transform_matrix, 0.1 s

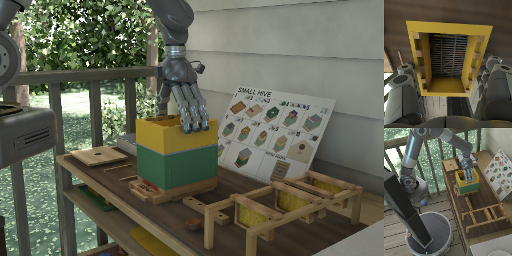R 489 -237 215, 0 -2 -100, -58 -81 1, 152, tips 0 -92 176, 30 90 178, 0 90 178, -30 91 178. Base. Camera -542 -611 445, 93 30 -23, 30 -95 0
matrix: 0.813 -0.583 0.000 0.489 -0.583 -0.813 -0.016 -0.237 0.010 0.013 -1.000 0.215; gripper: 0.152; thumb: 0.000 -0.092 0.176; index: 0.030 0.090 0.178; middle: 0.000 0.090 0.178; ring: -0.030 0.091 0.178
base: 0.000 0.000 0.000

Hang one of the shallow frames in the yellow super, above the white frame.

matrix: 0.813 -0.583 0.000 0.490 -0.583 -0.813 -0.017 -0.238 0.010 0.013 -1.000 0.225; ring: -0.030 0.090 0.178
